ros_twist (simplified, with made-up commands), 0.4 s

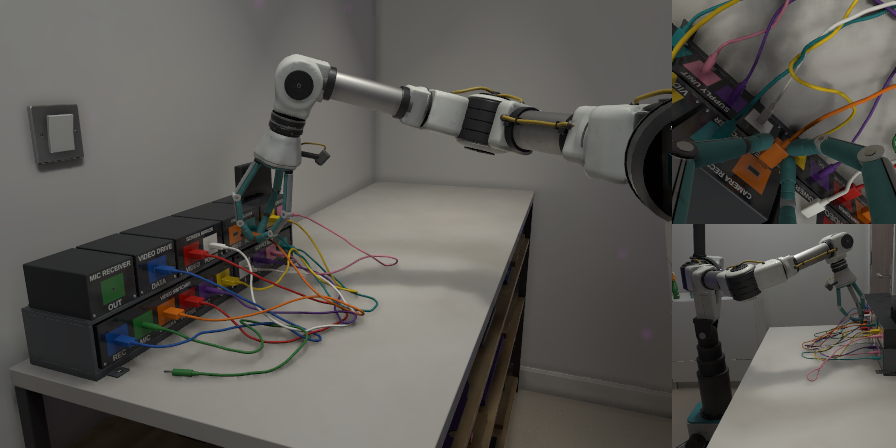R 703 -290 122, 33 -1 -94, -19 98 -8, 12, tips 0 -18 199, 6 6 197, -8 9 198. Base. Camera 199 548 393, 37 -89 -25, -93 -38 -1

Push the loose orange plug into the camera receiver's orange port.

twist: {linear: {x: 0.026, y: -0.002, z: -0.001}, angular: {x: 0.00, y: 0.00, z: 0.00}}
gripper: {position: 0.000}
thumb: {thumb_x: 0.000, thumb_y: 0.000, thumb_z: 0.000}
index: {index_x: 0.000, index_y: 0.000, index_z: 0.000}
middle: {middle_x: 0.000, middle_y: 0.000, middle_z: 0.000}
cmd_vel: {linear: {x: 0.000, y: 0.000}, angular: {z: 0.000}}
